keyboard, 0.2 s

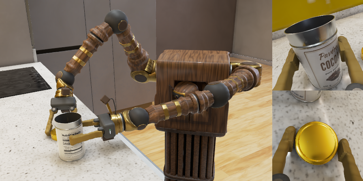R -271 449 858, 6 68 -73, -100 0 -8, 84. L -202 393 734, -94 4 -33, -33 0 94, 75. Camera 467, -1 34 94, 100 3 0

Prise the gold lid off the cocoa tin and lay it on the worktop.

R> z16 L> x16
